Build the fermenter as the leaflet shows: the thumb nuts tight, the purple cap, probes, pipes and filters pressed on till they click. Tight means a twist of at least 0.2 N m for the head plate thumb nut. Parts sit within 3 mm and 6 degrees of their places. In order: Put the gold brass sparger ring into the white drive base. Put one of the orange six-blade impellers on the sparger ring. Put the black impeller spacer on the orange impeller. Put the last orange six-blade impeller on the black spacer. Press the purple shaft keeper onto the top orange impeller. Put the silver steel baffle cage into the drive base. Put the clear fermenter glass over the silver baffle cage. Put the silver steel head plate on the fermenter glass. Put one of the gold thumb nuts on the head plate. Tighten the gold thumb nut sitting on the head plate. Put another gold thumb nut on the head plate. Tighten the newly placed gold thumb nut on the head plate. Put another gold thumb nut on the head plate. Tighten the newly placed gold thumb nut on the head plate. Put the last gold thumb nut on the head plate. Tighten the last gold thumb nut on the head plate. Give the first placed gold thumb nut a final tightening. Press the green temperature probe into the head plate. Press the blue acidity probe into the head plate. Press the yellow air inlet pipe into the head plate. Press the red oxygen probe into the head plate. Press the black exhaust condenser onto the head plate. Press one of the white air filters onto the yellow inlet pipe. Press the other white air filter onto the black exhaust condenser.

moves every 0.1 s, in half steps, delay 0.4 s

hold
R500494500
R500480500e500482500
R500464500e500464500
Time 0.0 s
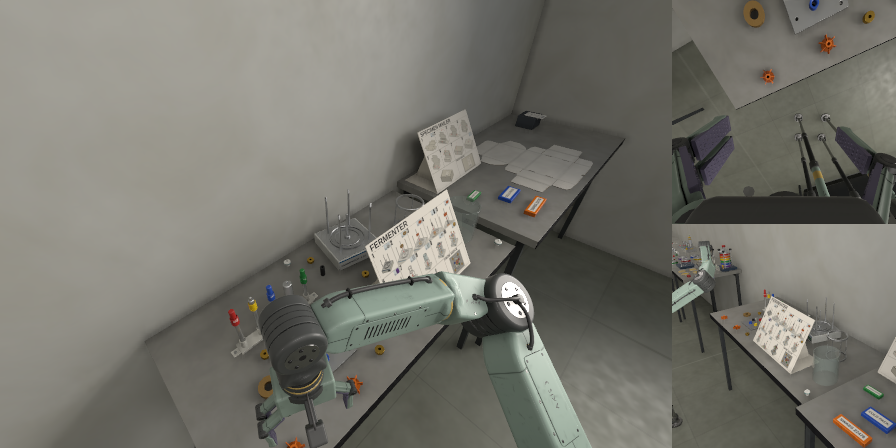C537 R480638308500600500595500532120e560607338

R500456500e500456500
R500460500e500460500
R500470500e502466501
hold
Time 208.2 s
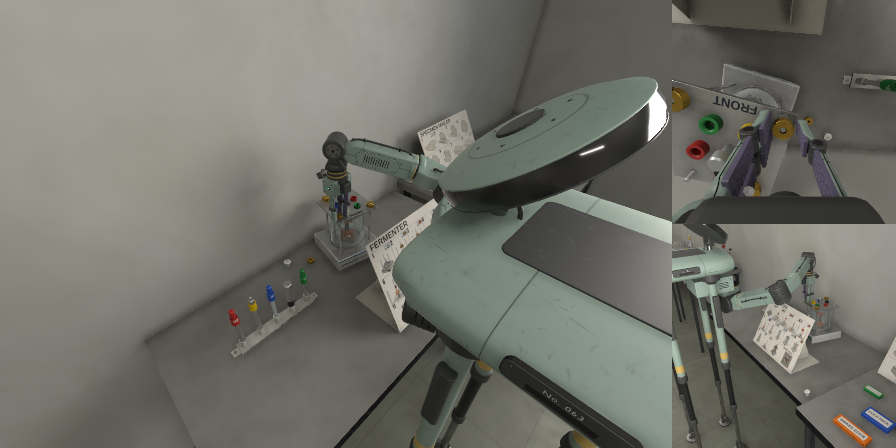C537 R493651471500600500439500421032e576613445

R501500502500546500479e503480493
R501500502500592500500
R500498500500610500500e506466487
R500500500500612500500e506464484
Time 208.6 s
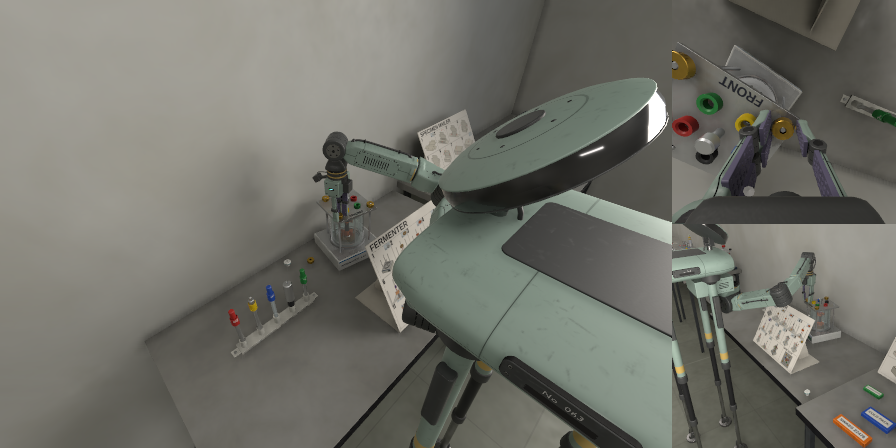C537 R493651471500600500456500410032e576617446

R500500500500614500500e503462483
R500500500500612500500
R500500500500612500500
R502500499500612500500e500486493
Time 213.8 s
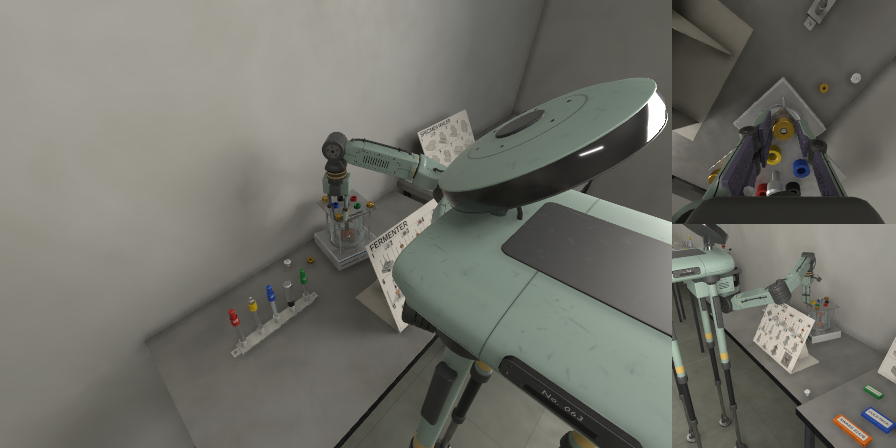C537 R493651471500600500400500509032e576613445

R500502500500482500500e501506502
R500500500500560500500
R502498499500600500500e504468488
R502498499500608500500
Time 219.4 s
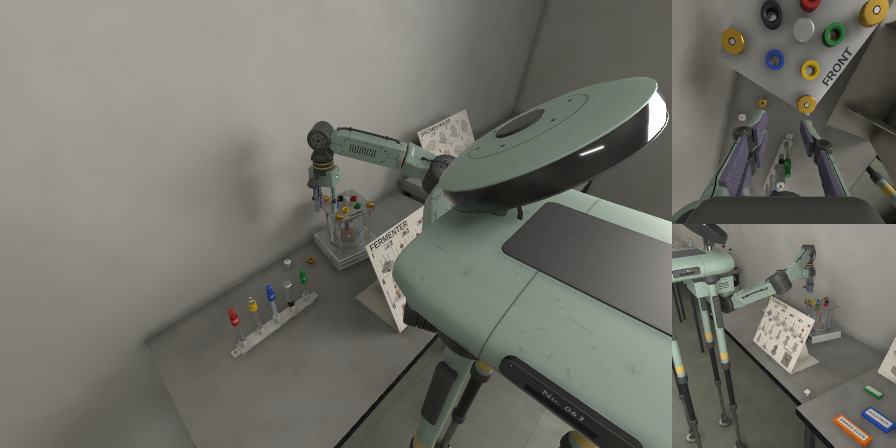C537 R482643470501600500590500457042e567603444

R473558503501464502500
R477558501501466502500e489532512
R479558502500466500500e488530510
R481556503500468500500e488530510
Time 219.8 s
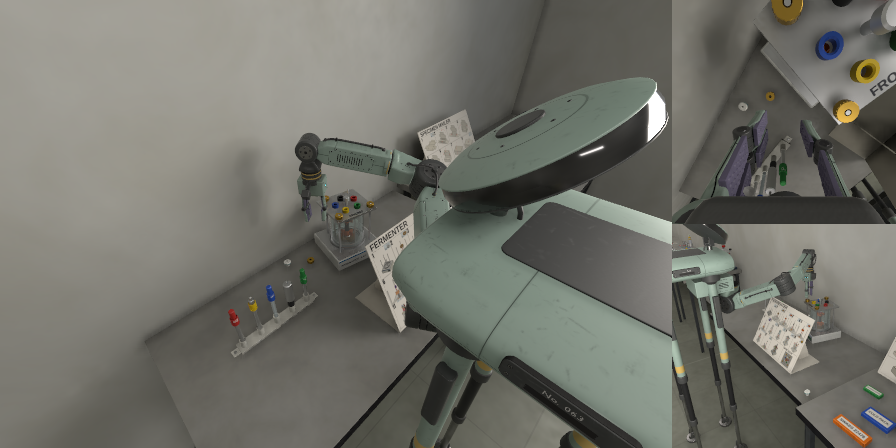C537 R473652470501600500598499481042e559608448

R485544503500474500500
R491530501500482500500
R496516501
hold
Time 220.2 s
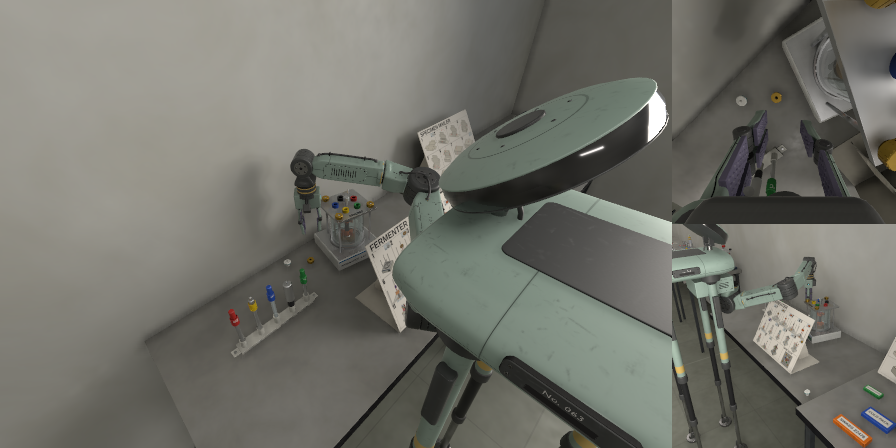C537 R468665471501600500600499507042e555616451

hold
hold
Re504484495
Re504456488
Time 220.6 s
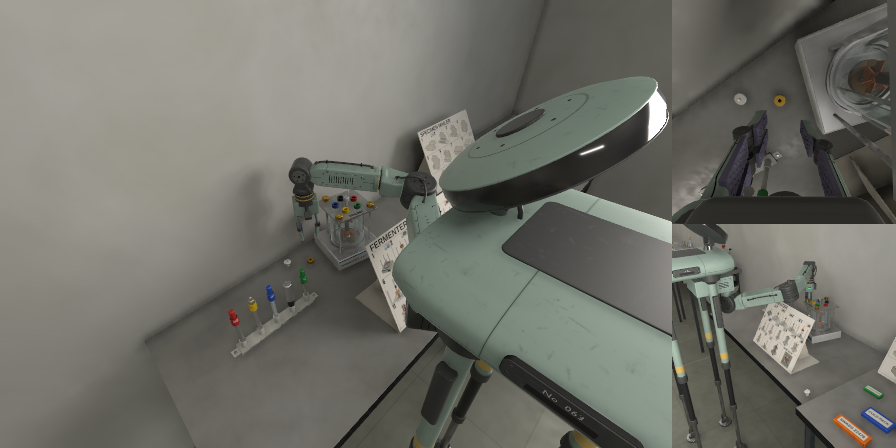C537 R466670471501600500598499518042e553620453

Re502440482
Re499432477
Re495434474
Re491434472
Re488438472
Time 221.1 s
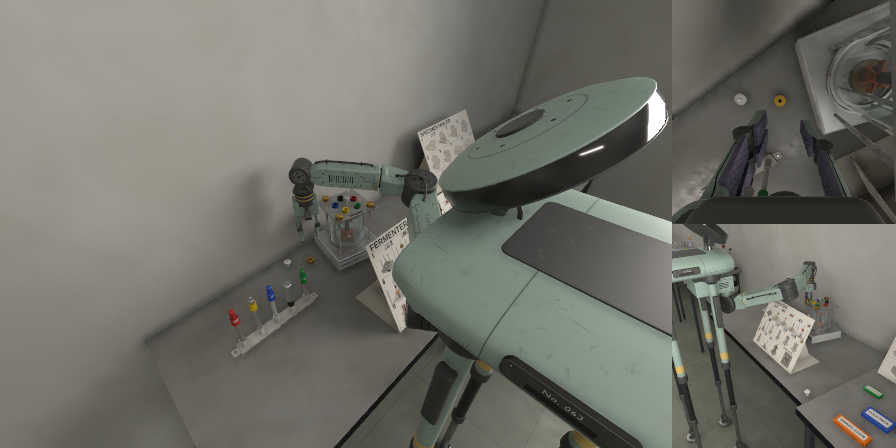C537 R466670471501600500598499518042e554616451

Re492454477
Re497478488
hold
hold
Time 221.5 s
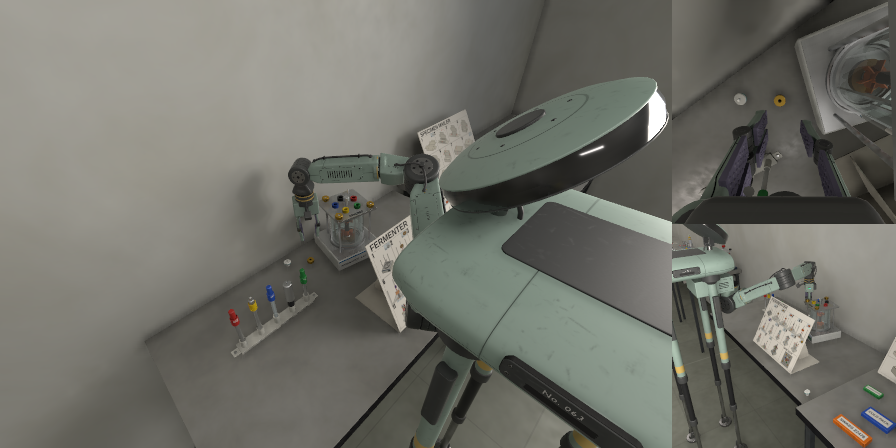C537 R466670471501600500598499518042e552602446

hold
R497512499500492500500e502520511
R493524500498484501500e504542521
R491530501498484501500e503546522
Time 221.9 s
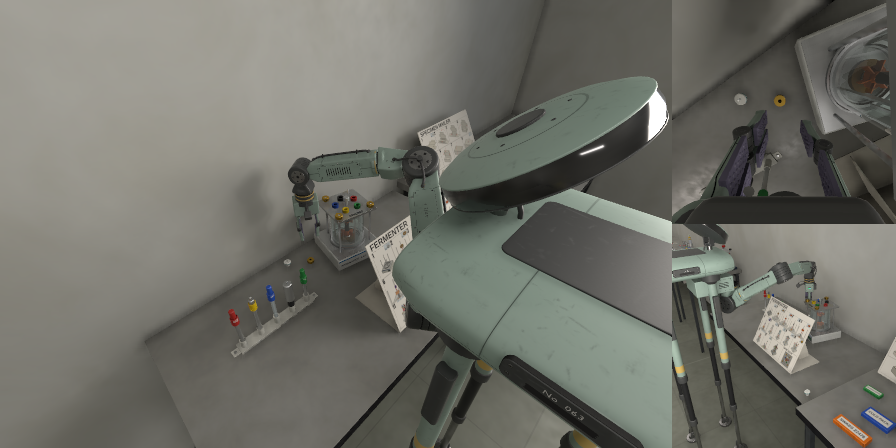C537 R466670471501600500598499518042e551596443

R492526503500486500500e499536517
R496514501e498518508
hold
R500500500
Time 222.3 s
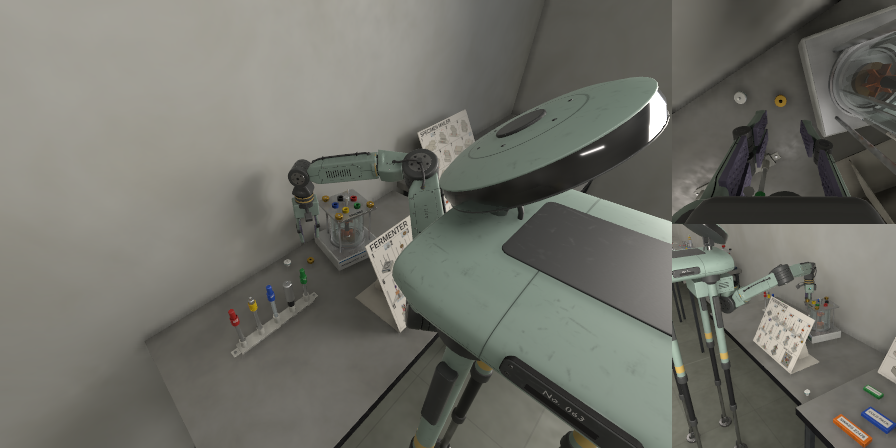C537 R465673471500600500597500523042e551600445

hold
hold
hold
hold
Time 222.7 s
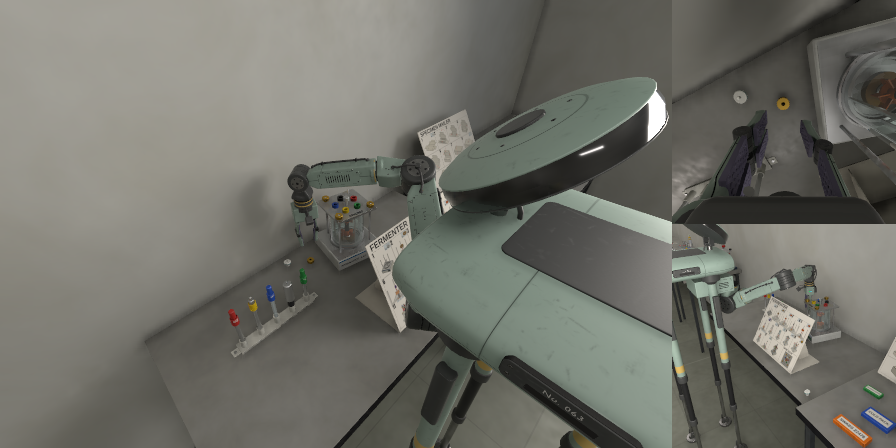C537 R464676471500600500596500529042e551605448

R500502500
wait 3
Re498490497
Re491470487
Re487456480
Re486456478
hold
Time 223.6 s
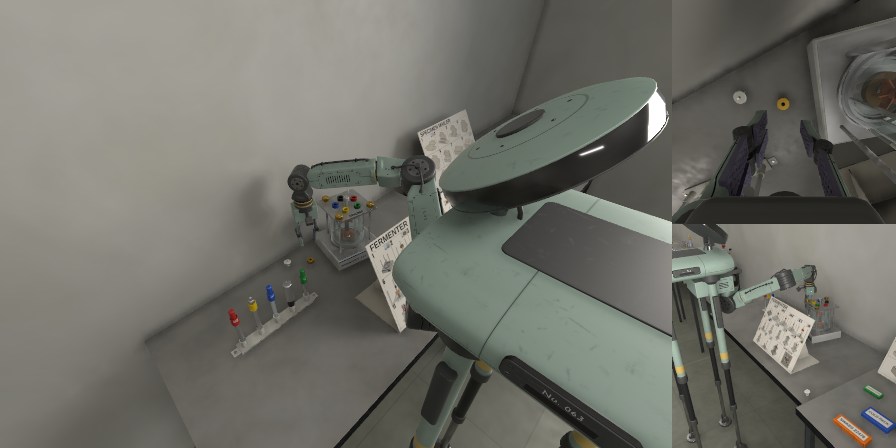C537 R464676471500600500596500529042e551605448

Re494486492
R500500500
hold
hold
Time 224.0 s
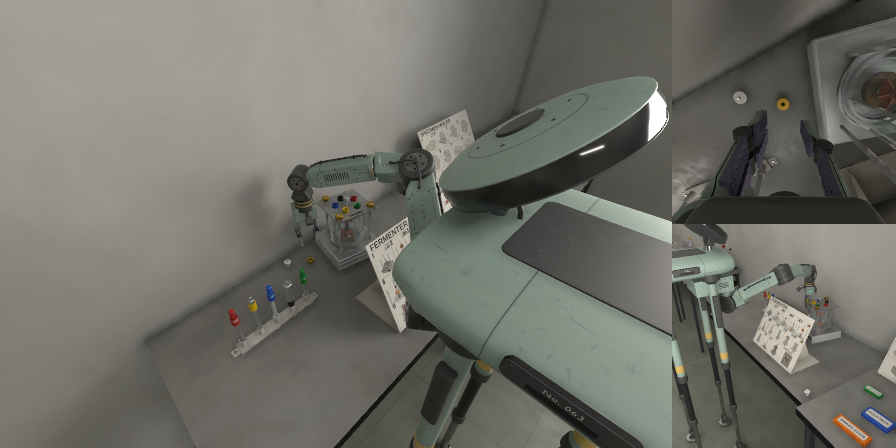C537 R464676471500600500596500529042e549597444

hold
R500532500e507534517
R498566501e511570536
R499592503e516596542
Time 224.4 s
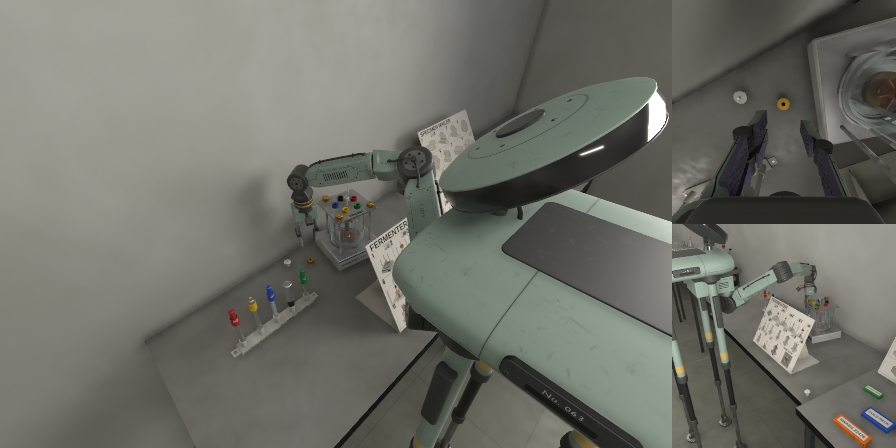C537 R464676471500600500596500529042e548596443

R499592503e510590534
R500584500
R499568498
R499540498
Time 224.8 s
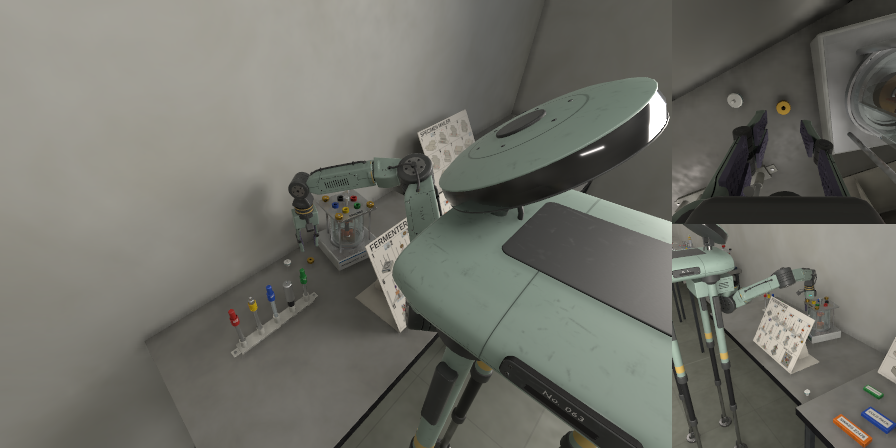C537 R464685471500600500596500529042e549603447

hold
hold
R500498500501498502469
R500500500
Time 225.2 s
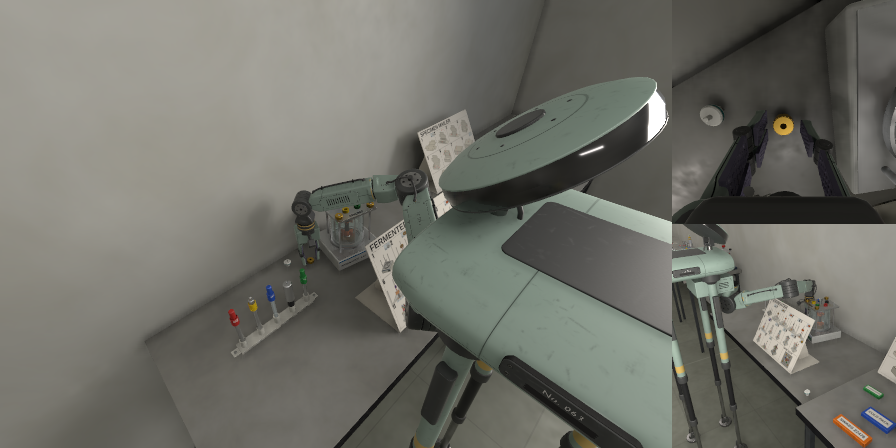C537 R464702471500600500596500529042e549618452

R501500502500500500500
hold
hold
hold
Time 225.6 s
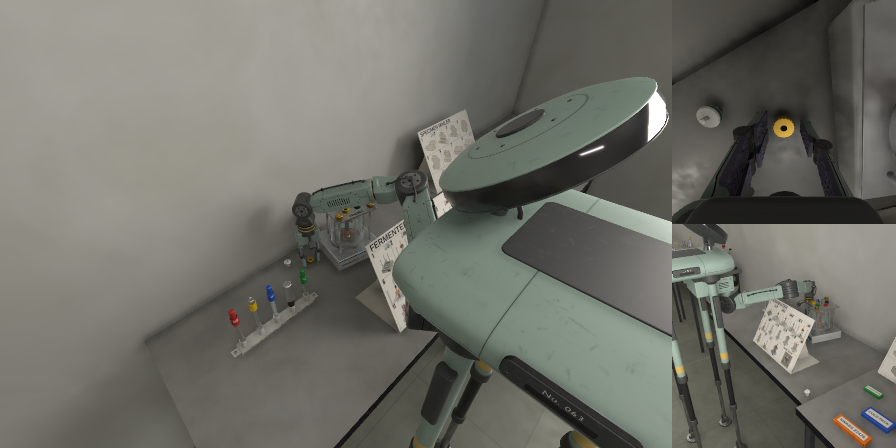C537 R464702471500600500595500530040e550619452

hold
hold
hold
hold
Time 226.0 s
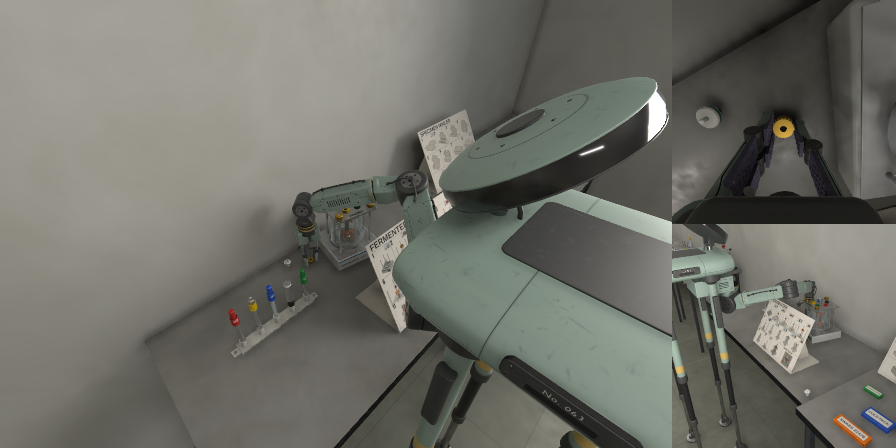C537 R464702472500600500596500529025e550619452

R499490498
R500474500500498500500
R501450504500490500500e503476493
R499430510500478500500e499468491
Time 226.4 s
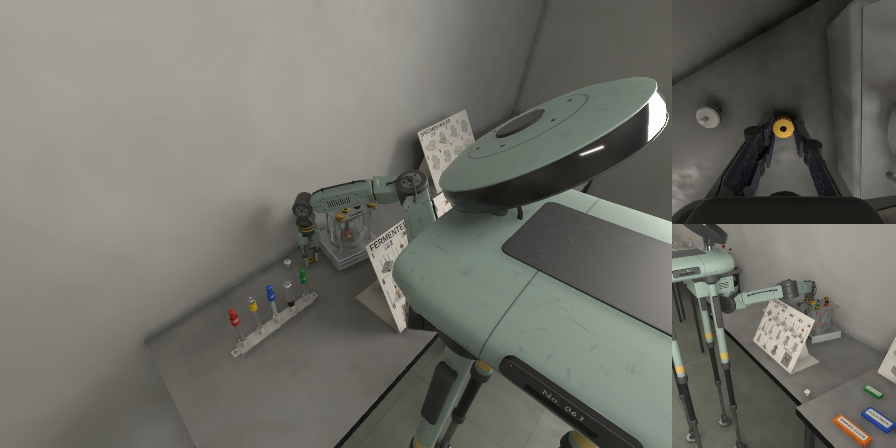C537 R464702472500600500596500529024e550619452

R497416514500468500500
R497416514500466500500e502488496
R498416516500464500500e504500499
R501420516499462498500
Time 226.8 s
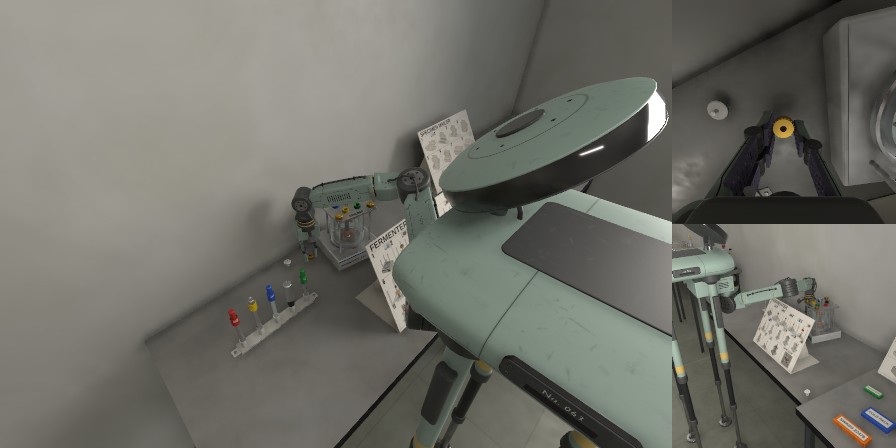C537 R464695472500600500594500534024e550616452

R502420518501462497500
R502422518502464499500
R506426520500462500500e494476492
R513430523500462500500
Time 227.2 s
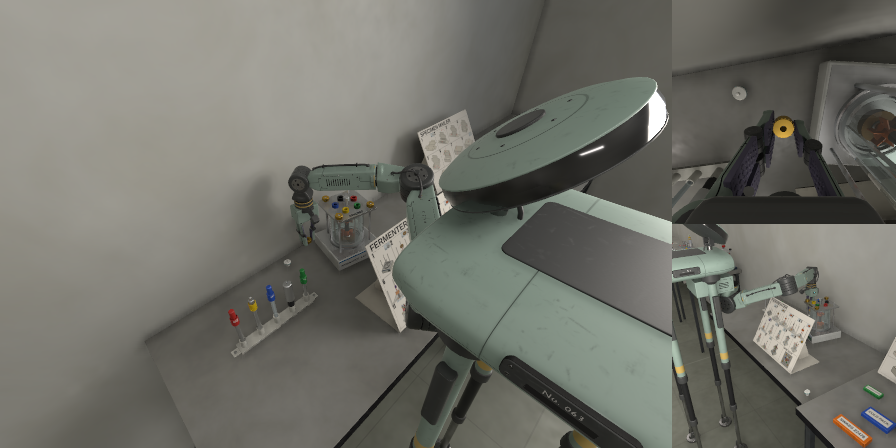C537 R464677475499600500582500557024e551613451

R518434527500464500500
R523438531500464500500
R530442535500462500500
R538446540502462499500e507484493
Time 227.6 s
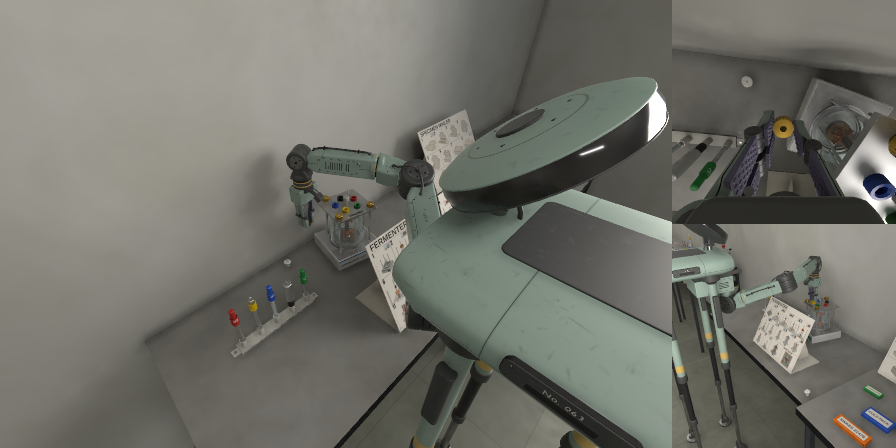C537 R465660479500600500562500578024e550609449

R550454546502464499500e512484492
R560458551500464500500e517490493
R565470555500464500500e519498497
R568476556502462499500e519502500
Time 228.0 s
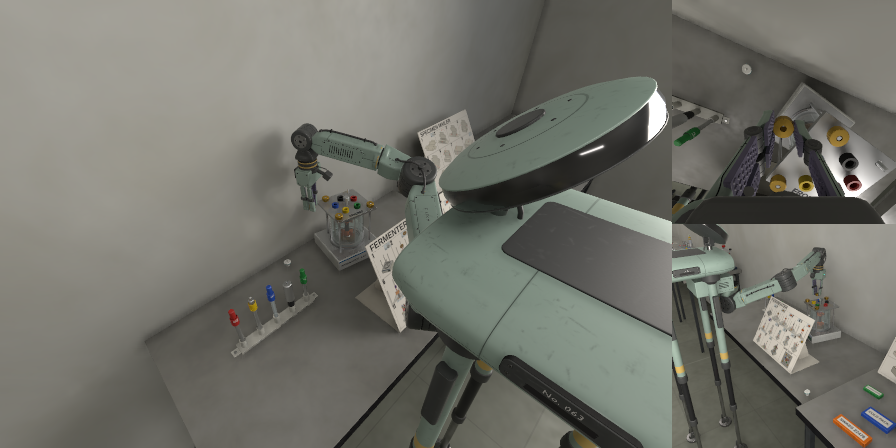C537 R470647486499600500539500592024e550606448

R567488554502462499500e518508502
R566498552500462500500e518510502
R562512550500464500500e517506501
R557520546502466499500e519506500
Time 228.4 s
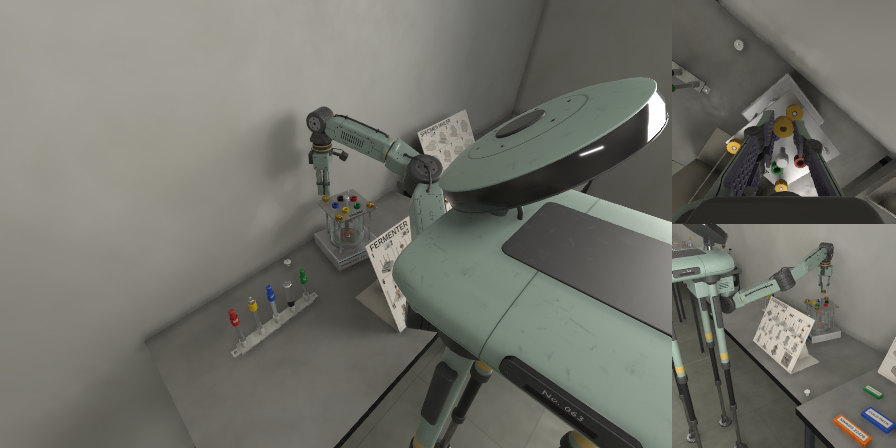C537 R483639498500600500512500599024e553604447

R545520535502474499500e516510502
R531518525502480499500e511508502
R515510512
hold
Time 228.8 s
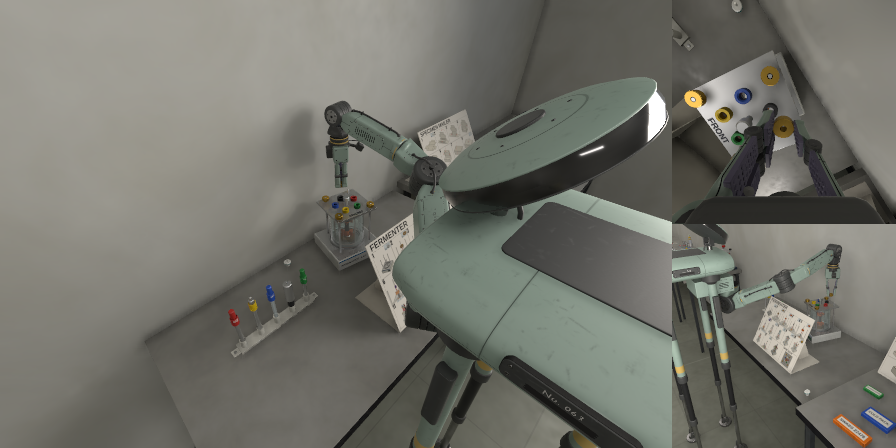C537 R497640509499600500485500599024e557606447

hold
hold
R498510501
R500520500
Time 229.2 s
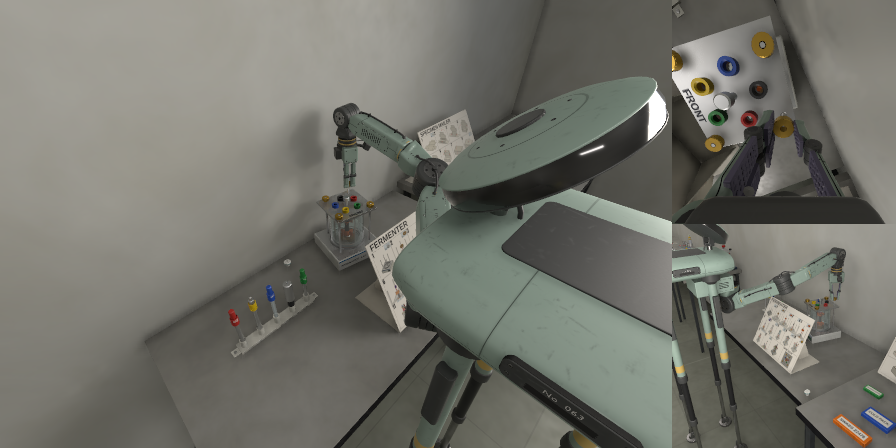C537 R503643513500600500474500596024e560607448

R500530500
R500534500
R500524500
hold
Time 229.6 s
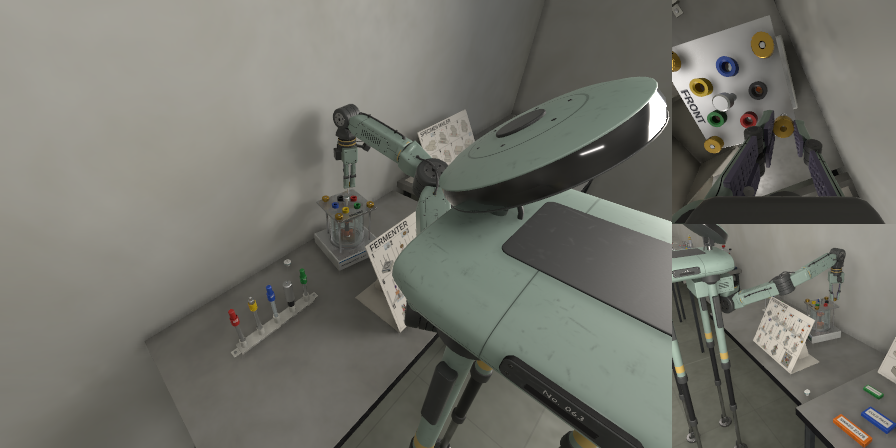C537 R503644513500600500474500596024e560608448

hold
R500504500498542501500e499494498
R499504498498586501500
R499504498500604500500e501492497
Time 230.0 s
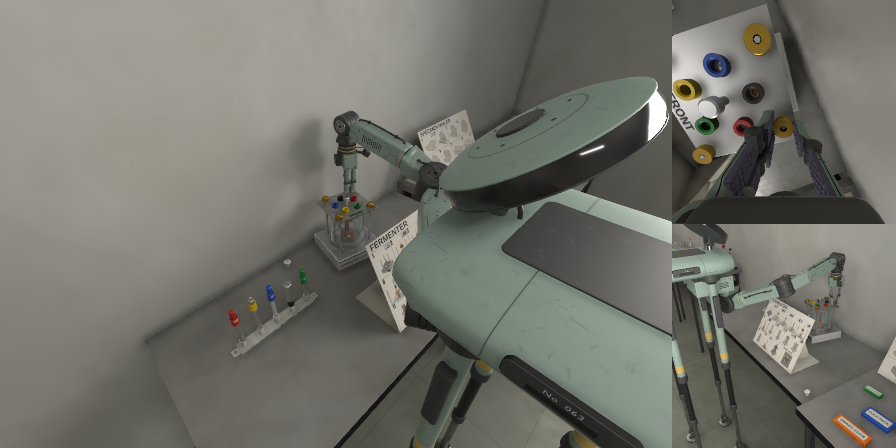C537 R503649513500600501474499597024e562611448

R499504498498608501500
R500504500498604501500e498488497
R500504500498606501500
R497504499498606501500e497486495
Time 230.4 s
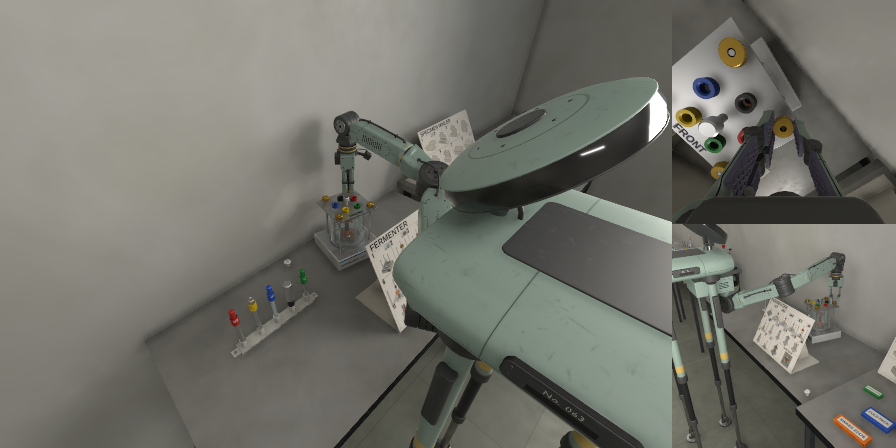C537 R503649513500600501514499599024e562610448

R497504499498606501500
R498504501498606501500
R498504501498608501500e497488495
R498504501500608500500
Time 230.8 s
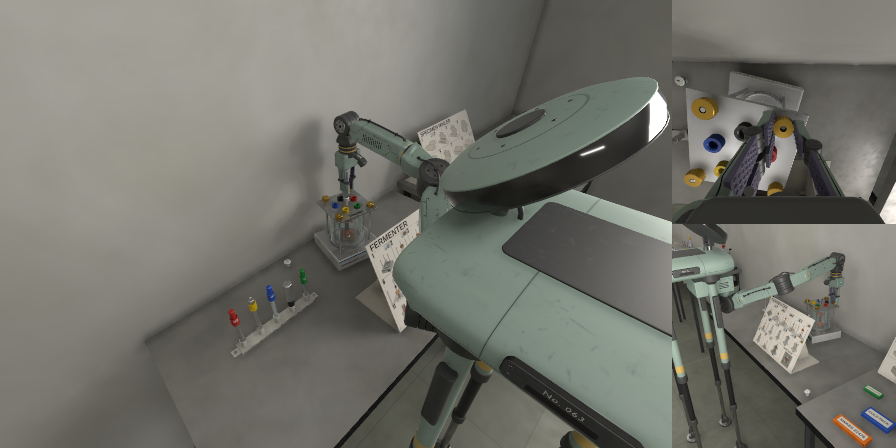C537 R503649513500600501579500562024e562607447

R498504501500604500500
R498504501501606502500
R498504501501608502500
R499504503500604500500
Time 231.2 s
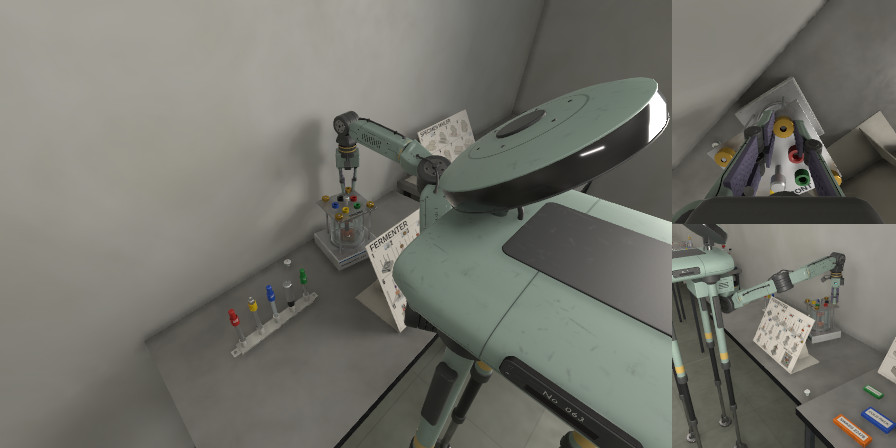C537 R503649513500600500599500488024e561605446

R499504503500606500500e502510503
R499504503501608502500
R501504502501606502500
R501504502500606500500
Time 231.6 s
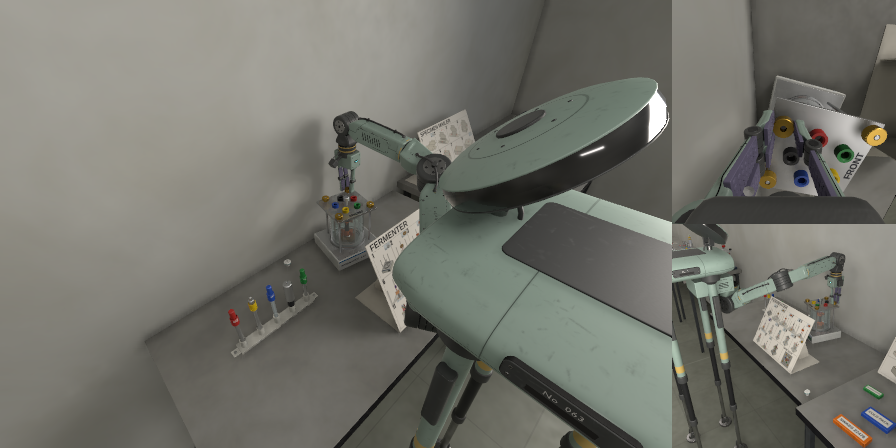C537 R503649513500600500563500422024e561603445

R501504502500594500510e498488494
R501504502500518500508
R501502502500436500500
R500500500500396500500e503512505
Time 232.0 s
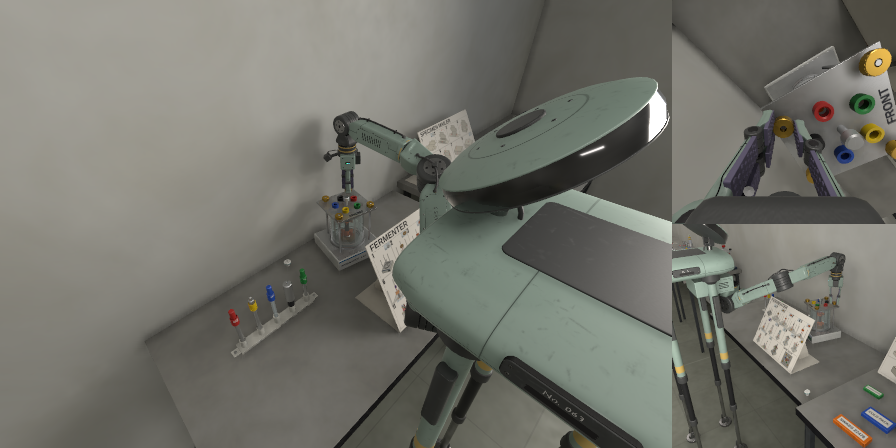C537 R503649513500600500490500400024e561604446

R500500500500390500500
R500498500500388500500
R500500500500386500500e502510503
R500500500500388500500
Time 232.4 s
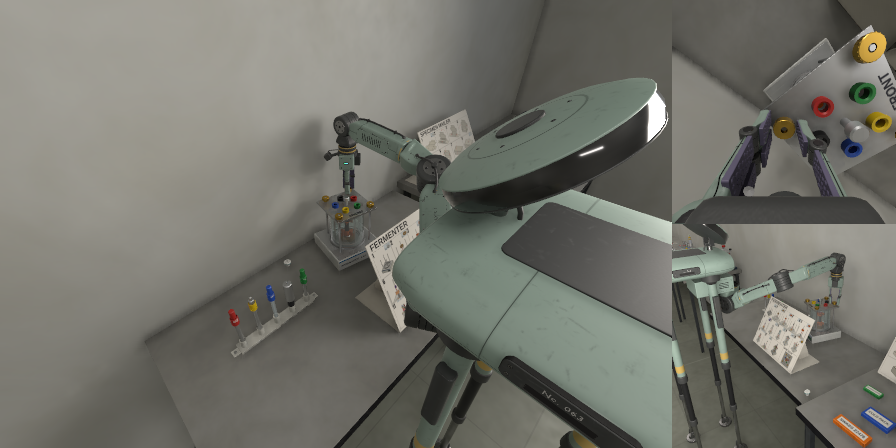C537 R503650513500600500495500400032e561604446

R500498500502390499500
R500500500500390500500e502512503
R500502500500388500500
R500500500500388500500e501510504
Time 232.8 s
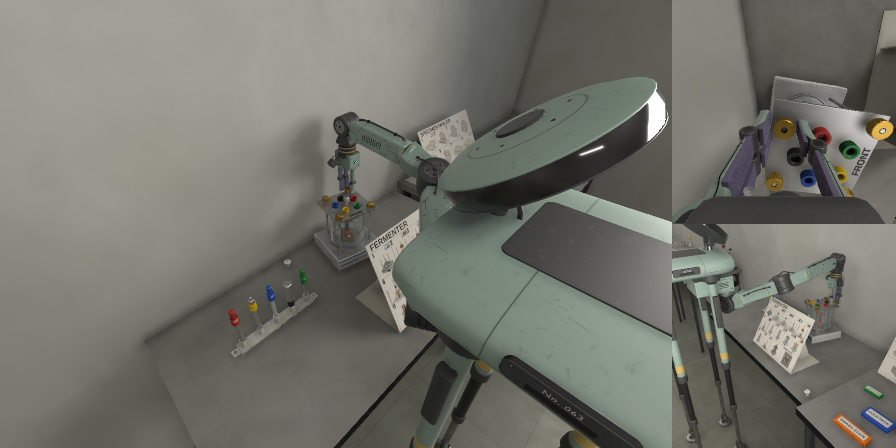C537 R503650513500600500571500429032e562607447

R500500500500388500500
R500500500500386500500e501512504
R500502500500388500500
R500500500500388500500e499508503
